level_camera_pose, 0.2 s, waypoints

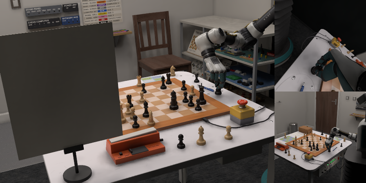R 349 536 1528, 0 100 0, 36 0 -93, 7, tips 14 31 124, 25 53 126, 6 54 125, -10 40 61, -21 39 55. Base. Camera 591, -2 33 94, 100 7 0
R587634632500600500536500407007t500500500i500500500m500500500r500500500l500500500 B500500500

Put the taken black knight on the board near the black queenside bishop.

R587632632500600500536500407000t501507498i498495498m500498499r500501498l500501498
